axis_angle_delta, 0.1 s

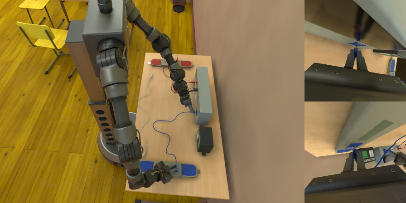R 353 -544 58, 75 38 -55, -45 89 0, 10. L 536 -157 59, 42 -48 -77, -14 -87 47, 10. Base. Camera 197 -904 1248, 4 58 -81, 100 -8 0

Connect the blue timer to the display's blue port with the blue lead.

right position: 0.0 0.0 -1.2; rotation: -0.35 0.92 -0.19 0.2; gripper: 0.0
left position: 1.3 -0.2 0.1; rotation: 0.13 -0.66 0.74 0.2; gripper: 0.0
base: 0.0 0.0 0.0
